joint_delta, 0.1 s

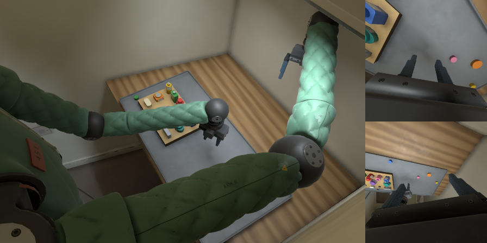R joints 73 15 -66 53 67 -110 13, 974 -127 367, -24 -12 -96, 35 -93 3, 110. L joints 22 7 -38 94 20 -107 60, 685 -17 104, -1 0 -100, 34 -94 0, 48. Torso joints 939. Camera 233 -410 1085, 35 46 -82, 79 -61 -1

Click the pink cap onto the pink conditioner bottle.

L524458475441487523516500
